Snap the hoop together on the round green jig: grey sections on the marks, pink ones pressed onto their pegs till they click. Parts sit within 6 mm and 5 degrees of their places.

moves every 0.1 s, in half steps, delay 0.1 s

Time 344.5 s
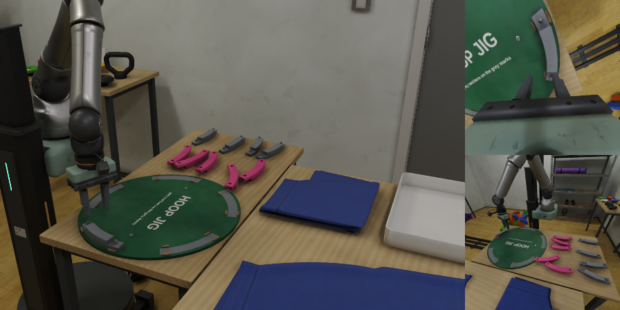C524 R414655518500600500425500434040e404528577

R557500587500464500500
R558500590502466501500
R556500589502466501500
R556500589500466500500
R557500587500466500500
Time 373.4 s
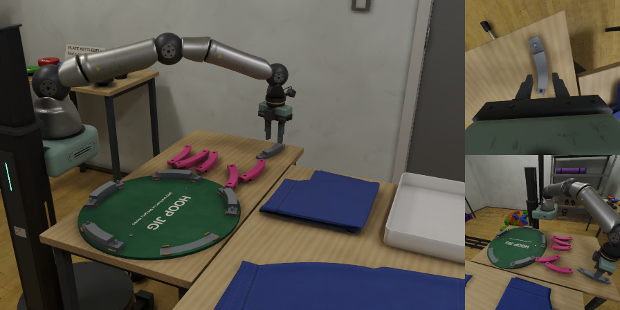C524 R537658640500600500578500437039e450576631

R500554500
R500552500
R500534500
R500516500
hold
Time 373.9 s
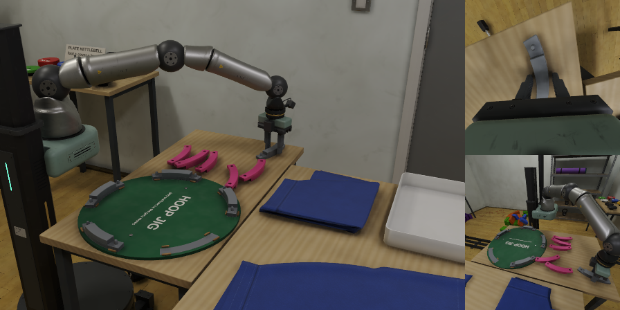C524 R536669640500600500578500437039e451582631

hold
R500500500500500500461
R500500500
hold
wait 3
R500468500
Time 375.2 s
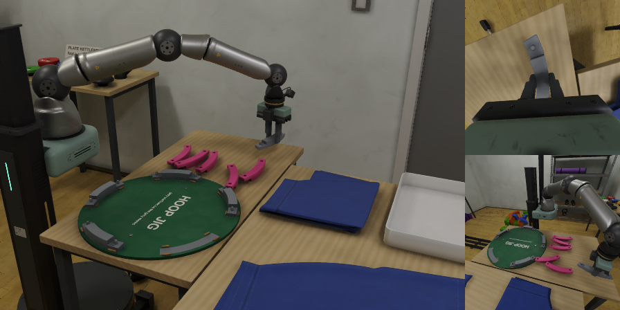C524 R535656636500600500577500436025e448571629

R459500405500508500500
R457500404500508500500
R459500405499506502500
R459500405501506503500
R458500407500508500500
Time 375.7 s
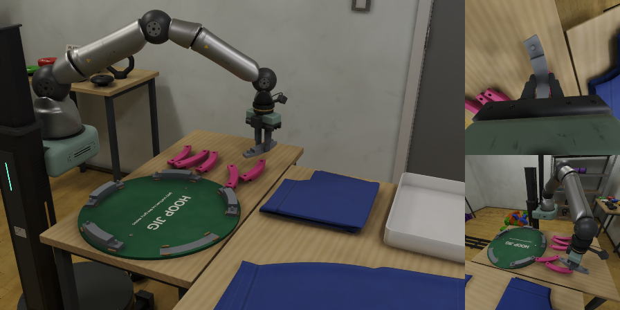C524 R524655611500600500572500431025e443556617

R459498405500508500500
R459498405500508500500
R459500405500508500500
R458500407499506502500
R459500405499506502500
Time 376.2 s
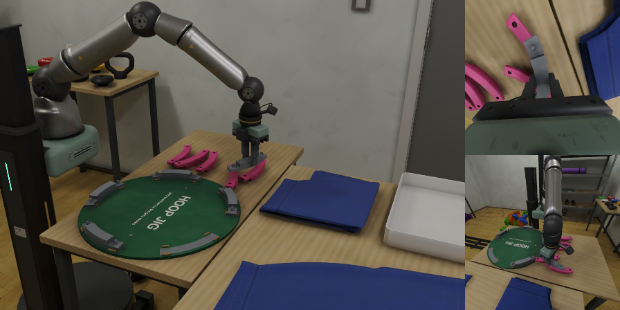C524 R512655584500600500567500426025e437549604

R459500405500508500500
R459500405500508500500
R459500405500508500500
R459500405500508500500
R459498405500508500500
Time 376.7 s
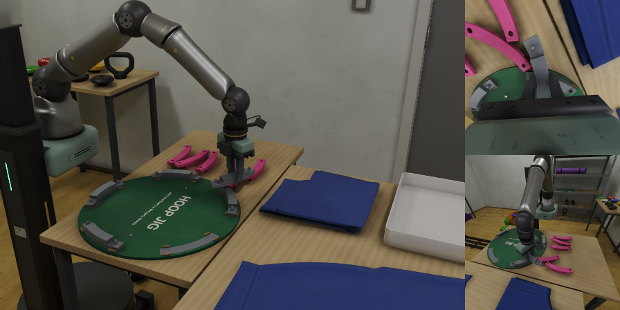C524 R500655558500600500562500421025e432547591

R460500406500508500500
R460500406500508500500
R459500405500506500500
R459500405498506499500
R459500405498508499500
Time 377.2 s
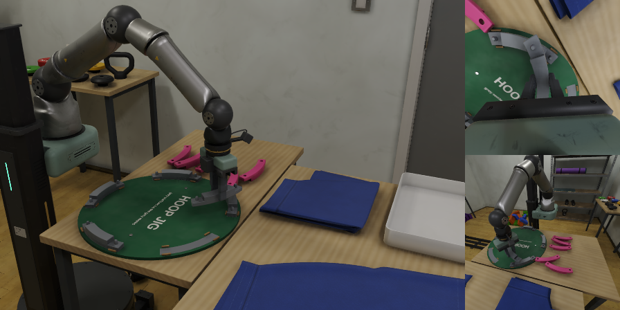C524 R489655531500600501556500417025e427549577

R459500405500508500500
R459504405500508500500
R463514414500506500500
R466528425500506500500
R476538445
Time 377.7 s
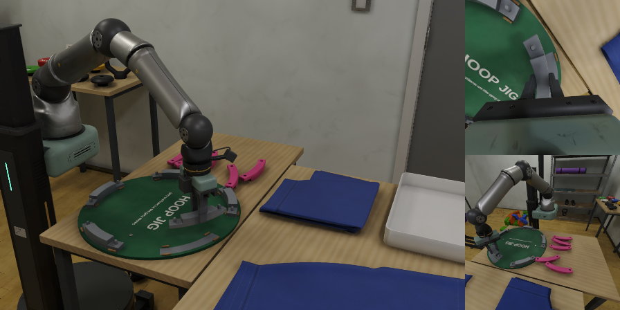C524 R477656505500600500550500413025e422557564

R484538465498502499500
R493522483
R498506495
hold
hold
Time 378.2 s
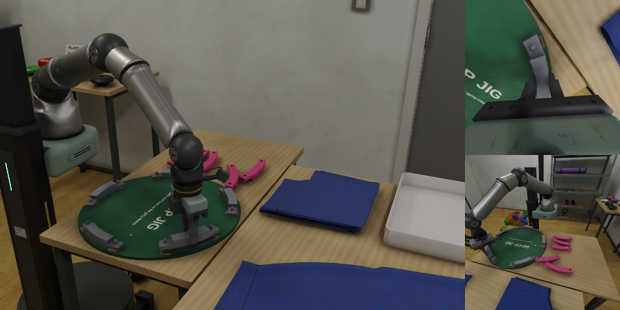C524 R473664496501600500548500412025e421563558

R501506503
R501512503
R502518501
R500518500
hold
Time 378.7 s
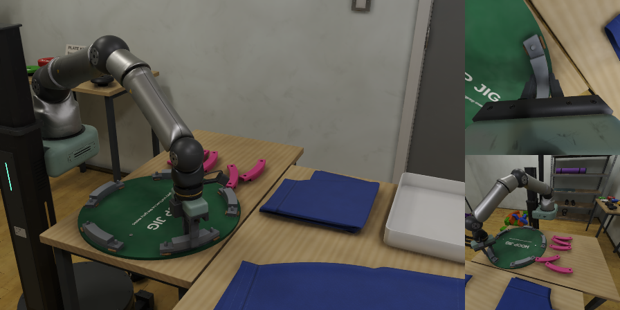C524 R474667497500600500548500412025e422565558

hold
R500502500
hold
R500502500500500500514
hold
R500502500
hold
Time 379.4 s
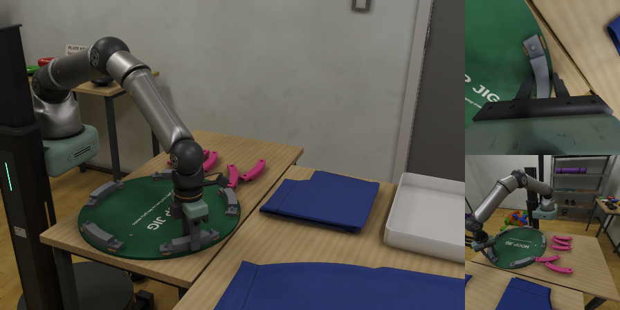C524 R474667497500600500548500412039e422566557

hold
hold
R500468500
R501440503
R507440517
R516460535502496501500
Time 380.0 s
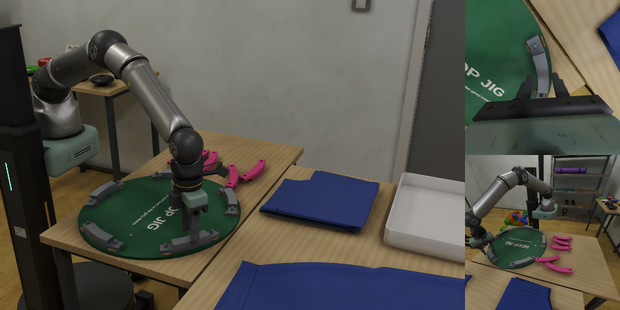C524 R474659497501600500548499412039e421562559

R528478564502492501500
R537494586500490500500
R543500596499488502500
R541500595499488502500
R541500597500488500500
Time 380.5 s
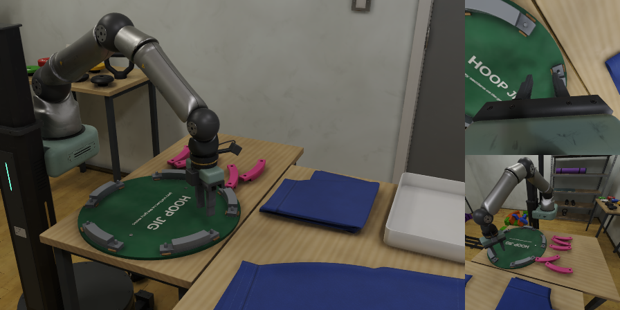C524 R483655518500600500556500417039e424553569

R541498597501488498500
R541500595500488500500
R541500595500488500500
R542502598500488500500
R541500595500488500500
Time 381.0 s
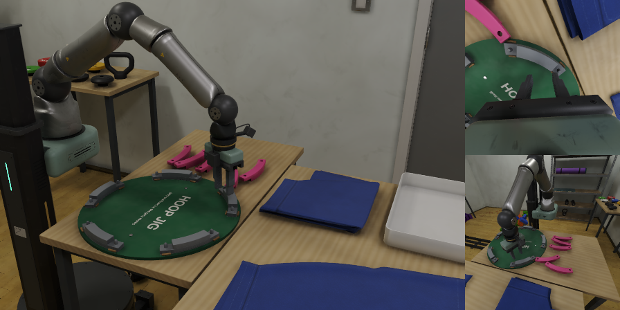C524 R494655545500600500565500424039e429547583

R541498595502488501500
R541500597502488501500
R542500598500488500500
R541500595500488500500
R540500590500488500500
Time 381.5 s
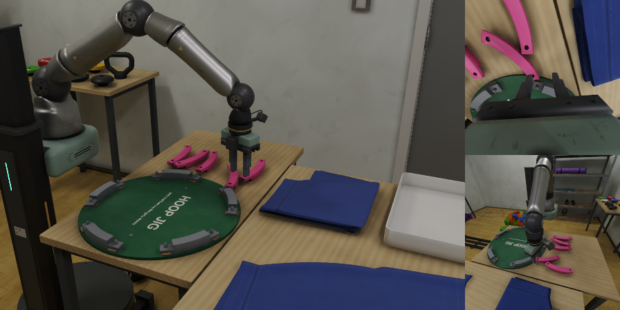C524 R506655572500600500573500432039e434547596

R536502583500490500500
R527512565500492500500
R519520543500494500500
R511516523
hold
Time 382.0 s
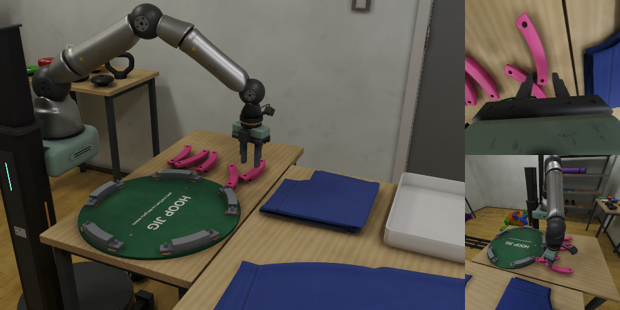C524 R514658590500600500579500438039e439551605

hold
hold
R500530500
R501556498
R501554498
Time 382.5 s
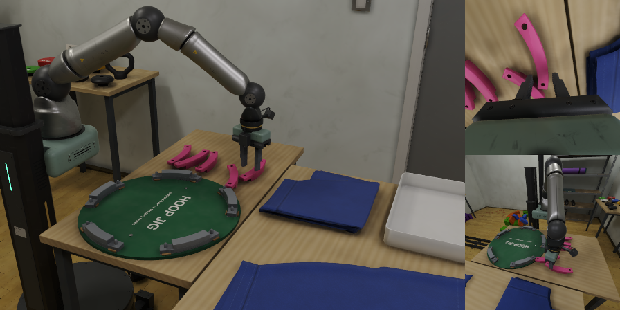C524 R514663591500600500578500438039e440553606

R498534499
R497516501
R500504500
hold
R500500500500500500461
hold
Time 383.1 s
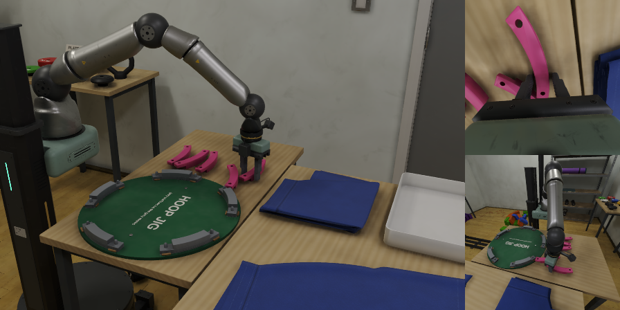C524 R514669590500600500578500438039e442557605

hold
hold
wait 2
R500470500
R500440500
R500432496
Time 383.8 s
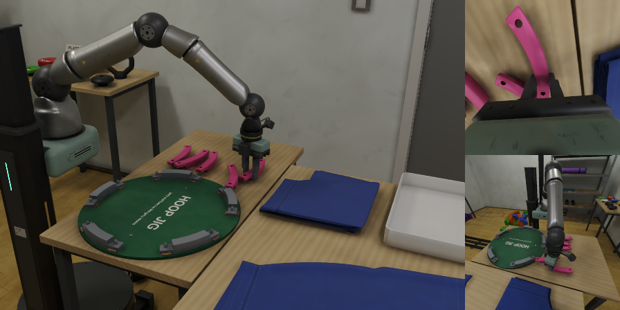C524 R514667590500600500578500438025e441556605

R497446487
R489470463
R481492436
R475500413500498500500
R471500402
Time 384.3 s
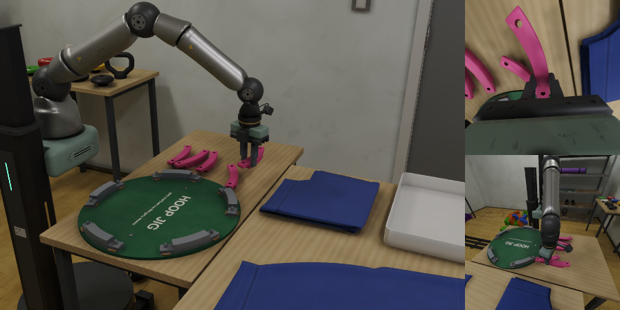C524 R512655582500600500578500438025e437549602

R470500400501498498500
R468500399
R469500397500498500500
R471500398
R470500400
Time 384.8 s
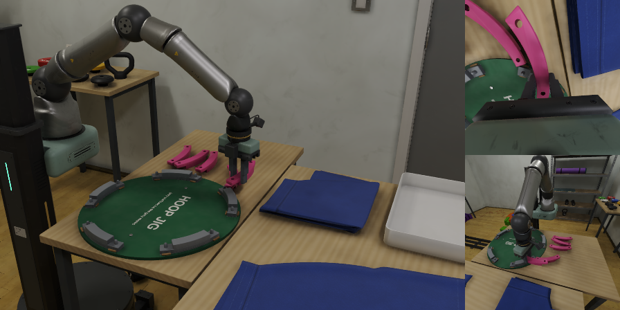C524 R503655554500600500580500440025e433550587

R468500399
R469500397500498500500
R470500400
R473502408
R476506418498498499500
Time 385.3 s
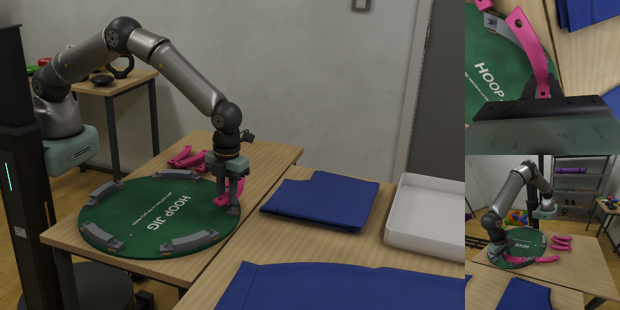C524 R495655526500600501580500441025e428556572

R482520442
R487534464
R496524482
hold
R500500500
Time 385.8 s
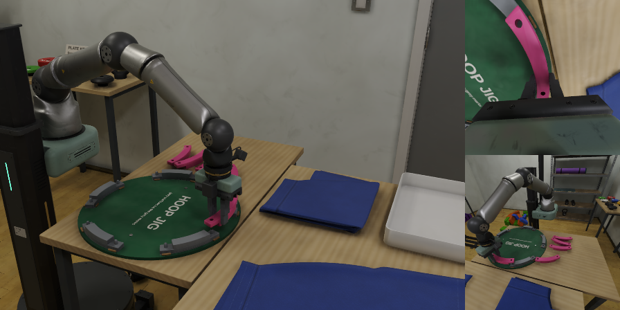C524 R490660512500600500581500441025e427564564

hold
R500502500502500501500
R499510502505500498500
R500518500510502494500
R500518500
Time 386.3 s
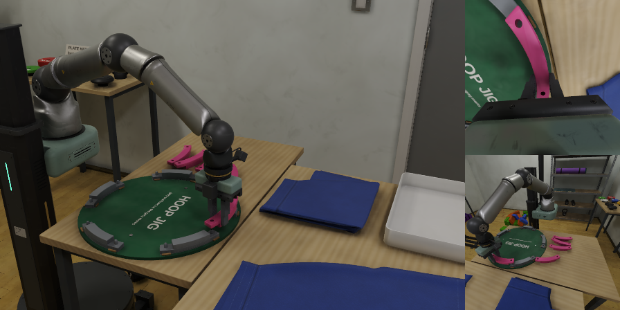C524 R490661512501600501581500441025e427565563

R502514501503500499500
R500508500
R499506497
R499506497495500502500
R498510499492500503500
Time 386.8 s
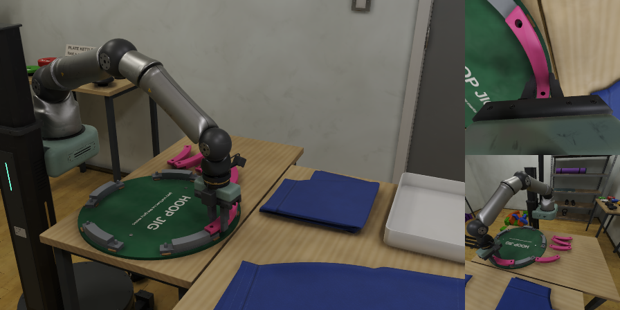C524 R490665511502600505581501441025e426568561

R499510502494500504500
R499510502496500503500
R502506501
hold
hold
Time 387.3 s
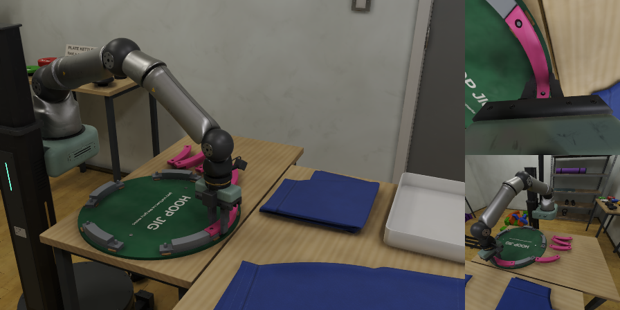C524 R490667511500600500581500441025e428568563

hold
R498520504
R498534504504500497500
R496546504
R496554504
R495556506504500500500
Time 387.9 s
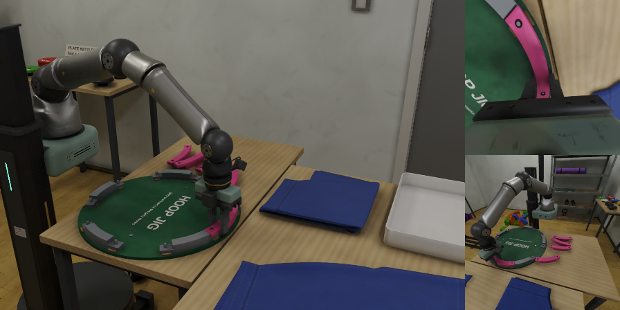C524 R490667511501600500581499441025e428568563

R496552504
R498528504503500504500
R499506502500500504500
R499500502
hold
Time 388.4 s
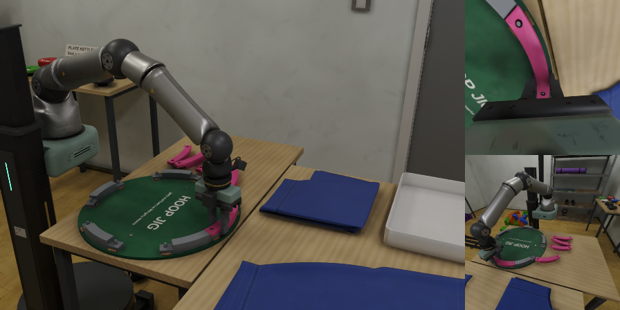C524 R490667511501600501581500441025e428568563

R500500500
hold
R500500500498500499515
hold
hold
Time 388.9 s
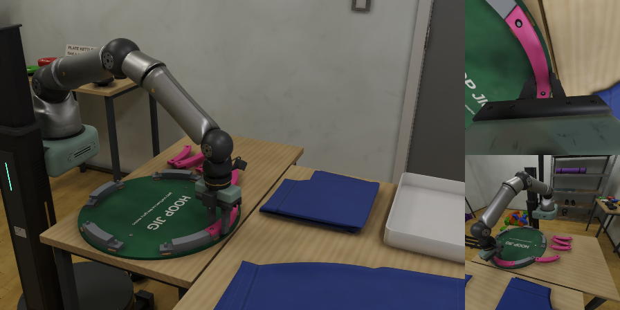C524 R490667512501600500581500441040e428568563

hold
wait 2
R500470500
R501442503
R503442517500496500500
R505462538501492503497
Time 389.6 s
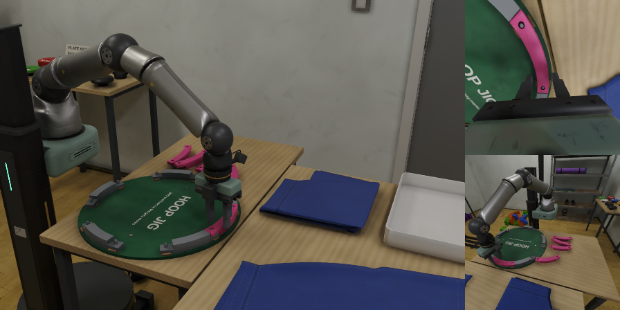C524 R490660512501600500581499441040e427564564

R509480570501488503500
R515494595500484500500
R515500604500482500500
R514500606500482500500
R515500607500482500500
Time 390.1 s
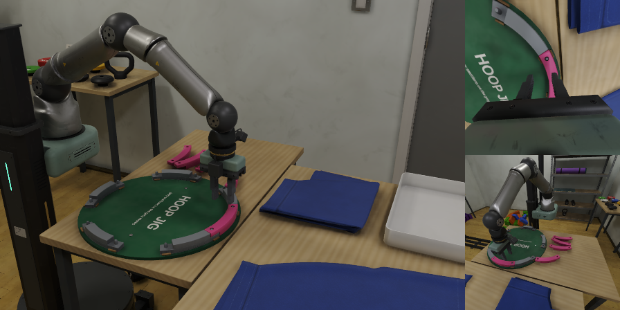C524 R493655532500600500587500451037e427552574

R515500607500482500500
R515500604500482500500
R515500604500482500500
R514500601502482501500
R514502592502484501500
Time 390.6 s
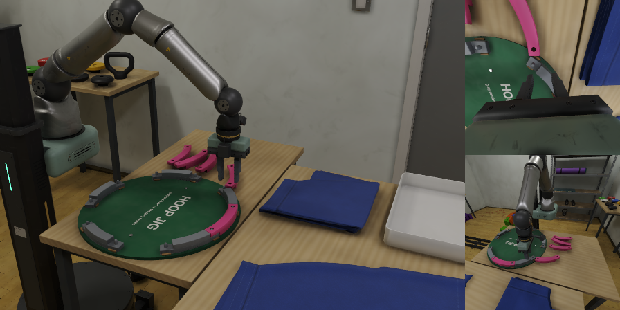C524 R497655561500600499595500467037e429544588

R511512571500488500500
R507520548500492500500
R503514524
R501506507500498500500
hold
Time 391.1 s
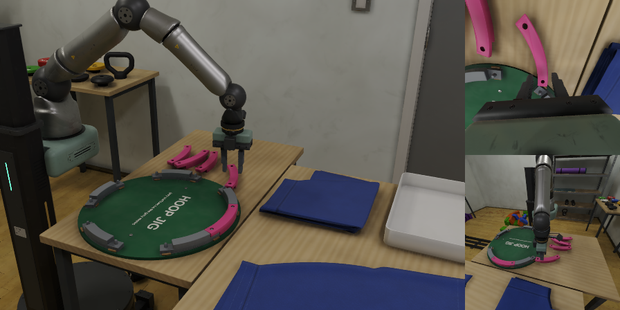C524 R500658578500600500597500477037e431543596

hold
R500530500
R500558500
R500554500
R500532500
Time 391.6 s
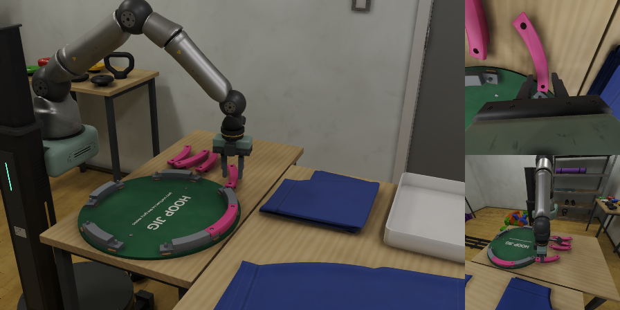C524 R500665579500600500597500478037e433547595

R500516500
hold
hold
R500498500500500500463
hold
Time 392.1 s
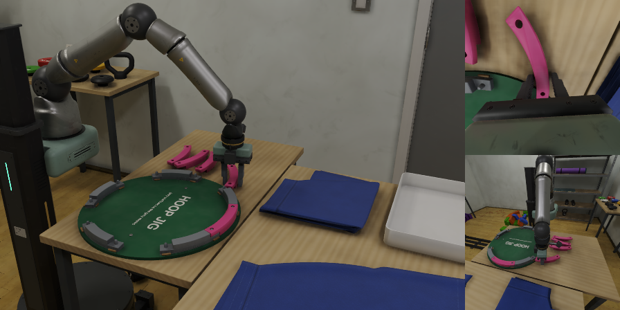C524 R500669579500600500597500478037e435549595

hold
hold
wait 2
R500470500
R500440500
R498434499500498500500
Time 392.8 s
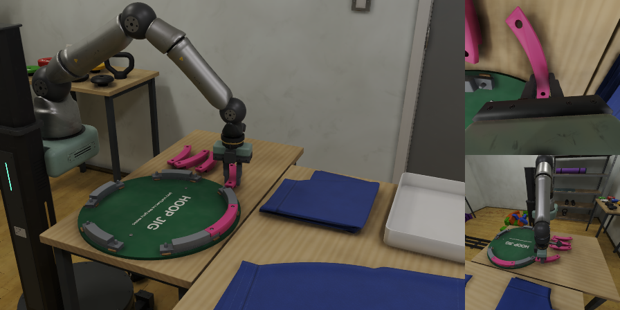C524 R500667579500600500597500478025e434548595

R497448496502494501500
R490470493502480501500
R486490488500466500500
R481498484500454500500
R478500482500446500500
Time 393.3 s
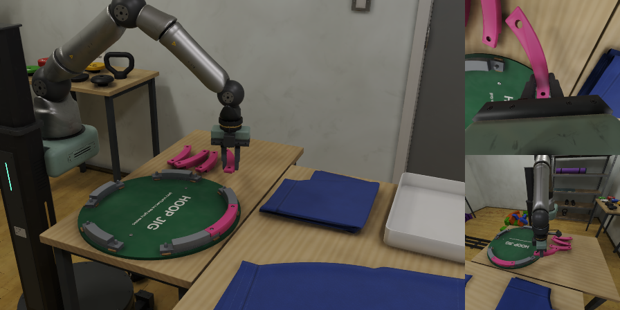C524 R498655577500600500600500493025e428541594

R476500481500444500500
R478500482500446500500
R480502483500450500500
R481506484501456498500
R485520490500468500500
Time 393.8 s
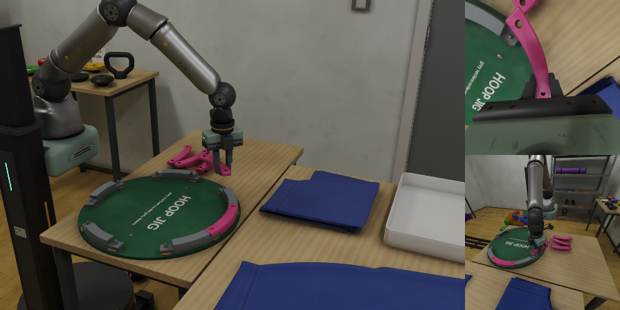C524 R492655572500600500590500543025e423539586

R492532494500480500500
R496524498500490500500
R498508499
hold
hold
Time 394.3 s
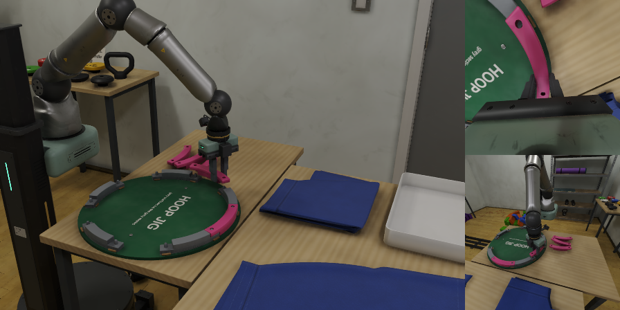C524 R489660570500600500581500558025e423541583

R499510502504500504500
R499520502509500509500
R500520500
R498514499
R501508498
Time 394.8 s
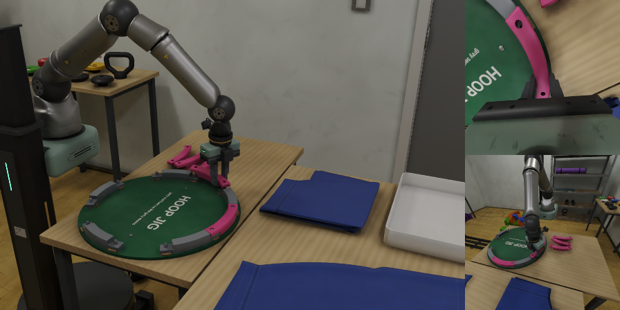C524 R489664571496600504581501558025e425545581

R502506496
R502506496497500496500
R501510498495500493500
R499512502494500495500
R498510504
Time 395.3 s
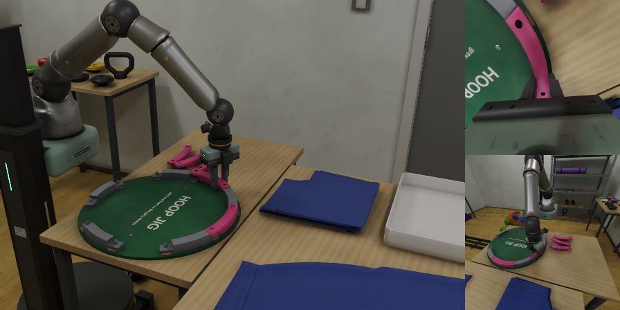C524 R490666570499600502581500558025e426545581

R499506502
hold
hold
R497516501
R496528503504500502500
R495536502
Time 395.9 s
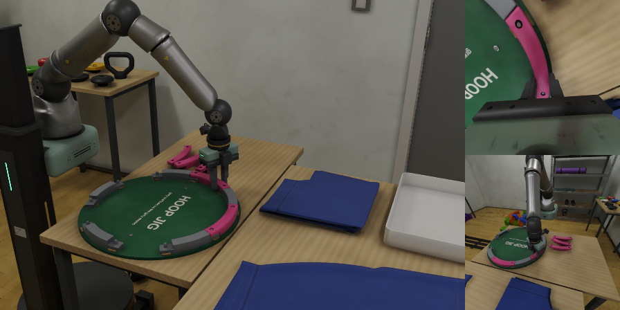C524 R490667570501600499581500558025e426545582

R494544504504500504500
R494546504
R494542504
R496524503502500501500
R497504501500500500500
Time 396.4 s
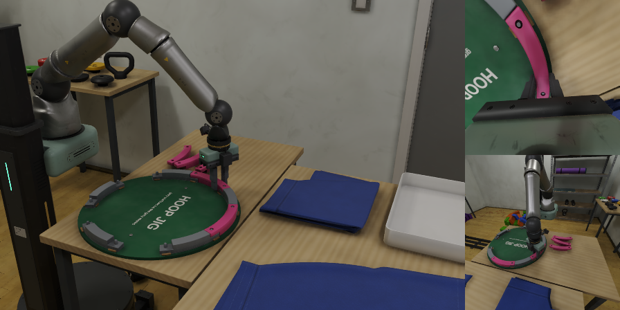C524 R490667570500600500581500558025e427546582

R499500502
hold
hold
R500500500500500500515
hold
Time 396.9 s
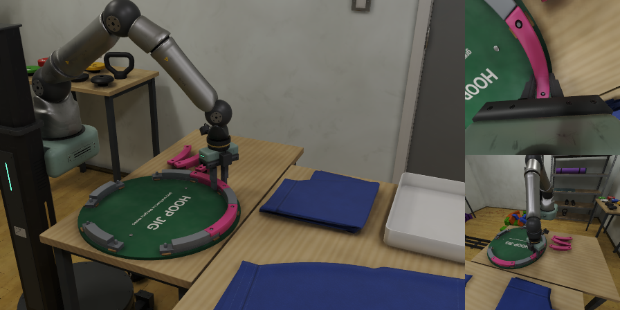C524 R490667570500600500581500558025e426545582

hold
hold
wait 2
R500470500
R499440502500502500500
R496440512500510500500
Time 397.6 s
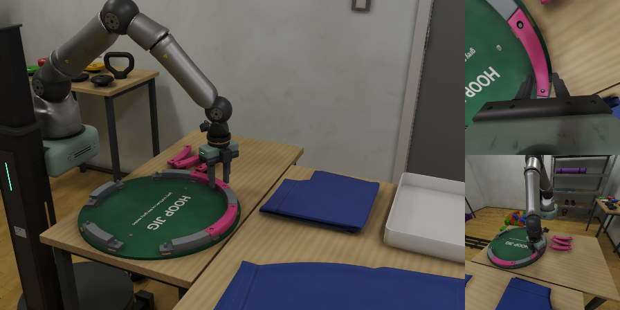C524 R490662570500600500581500558040e425544582

R494462526500522500500
R485482546500540500500
R480494562500554500500
R479500568500560500500
R478500570499562502500
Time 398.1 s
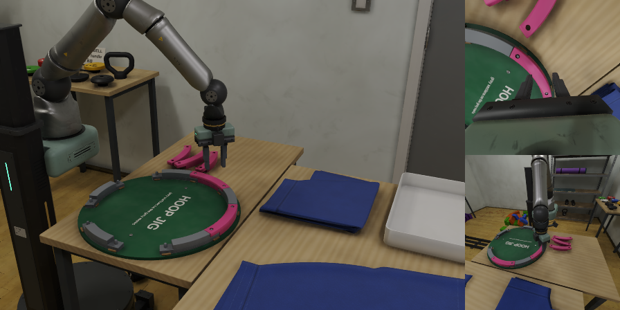C524 R486655582500600500596500527040e421535591

R478500570499562502500
R479500568500560500500
R478500565500558500500
R481502560500554500500
R485512546500542500500
